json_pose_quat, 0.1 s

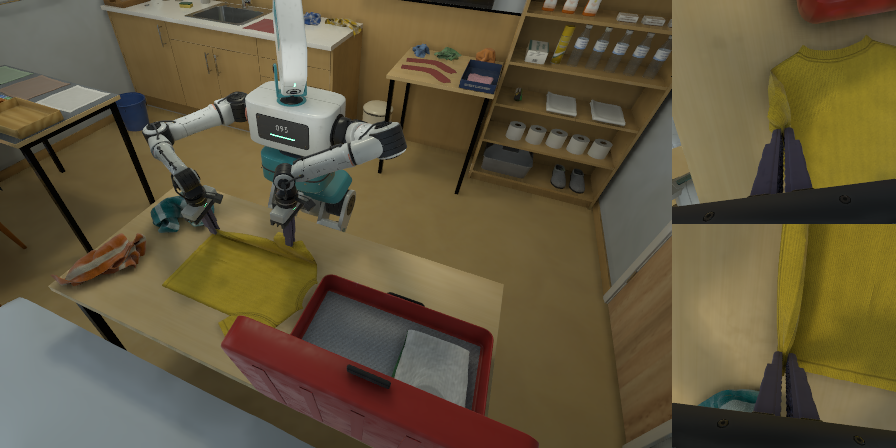R 418 -148 40, -20 0 -98, 98 -1 -20, 6. L 403 157 97, 0 0 -100, 100 0 0, 4. Base. Camera 1122 606 968, -68 -27 -69, -40 92 3
{"right": {"position": [0.418, -0.148, 0.040], "rotation": [0.071, -0.705, -0.702, 0.073], "gripper": 0.006}, "left": {"position": [0.403, 0.157, 0.097], "rotation": [0.001, 0.709, 0.705, 0.002], "gripper": 0.004}, "base": [0.000, 0.000, 0.000]}

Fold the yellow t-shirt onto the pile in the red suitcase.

{"right": {"position": [0.414, -0.147, 0.040], "rotation": [0.074, -0.703, -0.703, 0.074], "gripper": 0.008}, "left": {"position": [0.398, 0.158, 0.097], "rotation": [0.001, 0.707, 0.707, 0.002], "gripper": 0.000}, "base": [0.004, 0.000, -0.007]}
